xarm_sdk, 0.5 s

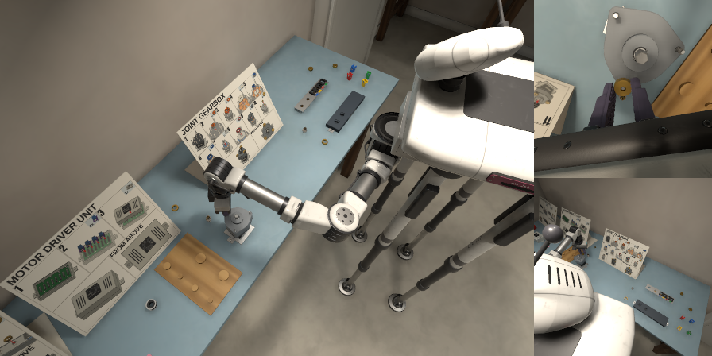R 683 355 969, 2 1 -100, -39 92 0, 22. Base. Camera 371 776 1968, 19 -49 -85, -94 -35 -1
arm.set_servo_cartesian([682.5, 354.9, 968.8, 179.7, 1.1, -156.7])
arm.set_gripper_position(169)
base.move(0.0, 0.0, 0.0)

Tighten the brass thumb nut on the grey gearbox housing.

arm.set_servo_cartesian([683.7, 354.1, 968.8, 179.7, 1.0, -158.4])
arm.set_gripper_position(283)
base.move(0.0, 0.1, 0.0)
